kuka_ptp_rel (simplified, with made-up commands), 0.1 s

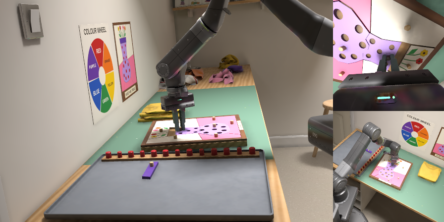R joints 31 59 71 0 50 -134, 533 -360 42, 0 -1 -100, 97 23 0, 11. Torso joints 430. Base. Camera 733 960 420, -12 -97 -23, -98 14 -10

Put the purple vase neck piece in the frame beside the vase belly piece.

GRIP(25.9)
